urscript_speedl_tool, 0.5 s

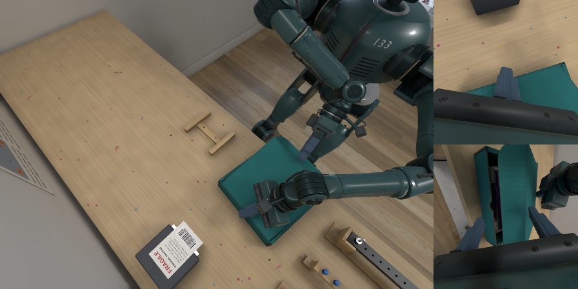R 290 593 299, -44 69 -58, -42 -73 -55, 80. L 111 649 134, -60 79 -12, -18 0 98, 0. Base. Camera 710, 5 88 48, 100 -5 0

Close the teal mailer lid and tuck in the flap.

speedl(in_tool([0.009, 0.037, -0.035, -0.45, 0.01, 0.01]), a=5) # right
rq_move(69) # right
speedl(in_tool([0.000, 0.000, 0.000, 0.00, 0.00, 0.00]), a=5) # left
rq_move(255) # left
set_base([0.000, 0.000, 0.000])
